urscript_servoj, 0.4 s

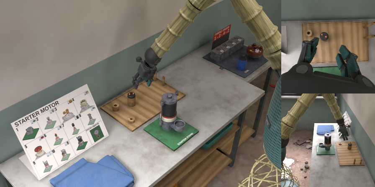R joints 142 11 -2 108 -56 -25 -79, 771 -385 193, 26 -27 -92, -86 -50 -10, 65. Torso joints 614. Camera 689 1177 1358, 4 -78 -62, -100 -5 0
servoj([2.4857, 0.1975, -0.0399, 1.8856, -0.9747, -0.4376, -1.3817])
rq_move(107)
set_torso([0.614])

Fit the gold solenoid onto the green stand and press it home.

servoj([2.4534, 0.2580, -0.0232, 1.8591, -1.1021, -0.3962, -1.5964])
